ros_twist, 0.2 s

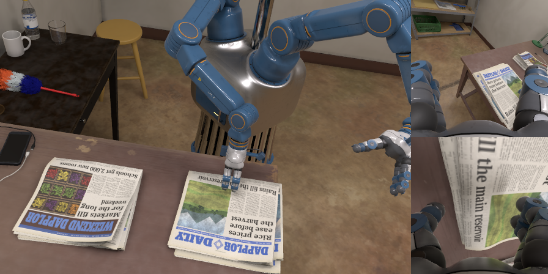R 322 299 825, 13 12 -98, 74 65 17, 91, tips 0 -57 116, 15 56 117, -15 56 117. L 171 649 1091, 95 6 -31, 18 -91 36, 115, tips 0 72 116, 15 -71 117, -15 -71 117. Camera 1031 900 1833, -50 -53 -68, -78 62 10

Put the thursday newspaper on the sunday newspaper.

right_twist: {linear: {x: -0.009, y: -0.006, z: -0.082}, angular: {x: -0.12, y: 0.15, z: 0.02}}
right_gripper: {position: 0.082}
right_thumb: {thumb_x: 0.000, thumb_y: 0.019, thumb_z: 0.000}
right_index: {index_x: 0.000, index_y: -0.015, index_z: 0.000}
right_middle: {middle_x: 0.000, middle_y: -0.015, middle_z: 0.000}
left_twist: {linear: {x: 0.000, y: 0.000, z: 0.000}, angular: {x: 0.00, y: 0.00, z: 0.00}}
left_gripper: {position: 0.115}
left_thumb: {thumb_x: 0.000, thumb_y: 0.000, thumb_z: 0.000}
left_index: {index_x: 0.000, index_y: 0.000, index_z: 0.000}
left_middle: {middle_x: 0.000, middle_y: 0.000, middle_z: 0.000}
